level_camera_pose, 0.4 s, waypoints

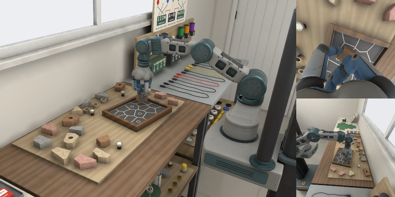R 3 635 1406, 0 100 0, 41 1 -91, 31, tips 0 -26 158, -23 0 97, 0 24 159, 15 0 130. Base. Camera 719, 3 42 91, 100 -6 0
R501659601500600500541501409031t500500500i500500500m500500500r500500500 B500500500

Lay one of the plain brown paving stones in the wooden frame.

R501659601500600500546500411016t500510496i499500502m500482491r502500497
